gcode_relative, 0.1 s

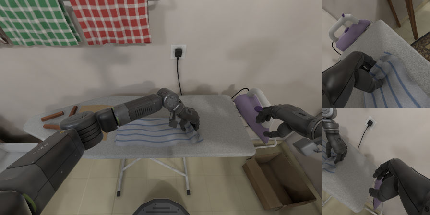R 330 -341 1083, 25 4 -97, 95 17 26, 29, tips 15 25 125, 21 69 125, 4 69 125, -12 69 122, -28 71 109. L 443 -132 895, 1 -1 -100, 0 100 -1, 23, tips 15 -28 125, 21 -70 126, 4 -60 126, -12 -58 122, -27 -67 110. Base. Head 0 49. Camera 68 -3 1479, 66 0 -75, 0 -100 0

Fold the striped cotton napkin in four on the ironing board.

T1 G91 G1 X0.0 Y0.0 Z0.0 A0.0 B0.0 C0.0 S29.3
T2 G91 G1 X0.0 Y0.0 Z0.0 A0.0 B0.0 C0.0 S14.4
T2 M100 (thumb) 0.0 -1.5 0.1
T2 M100 (middle) 0.0 1.5 0.0
T2 M100 (ring) 0.0 1.5 0.0
T2 M100 (little) 0.0 1.6 0.0
